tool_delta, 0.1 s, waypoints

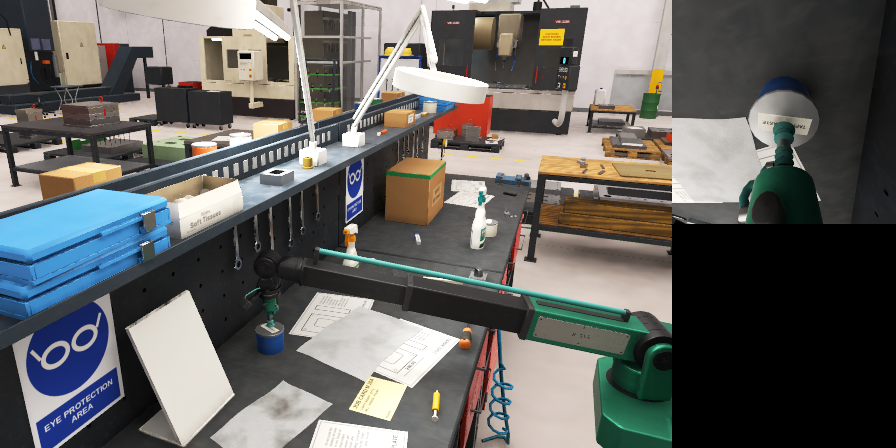R -186 763 1329, 0 100 0, -92 0 40, 0. Camera 837, 0 32 95, 100 -1 0

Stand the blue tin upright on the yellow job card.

R501500509500500500500
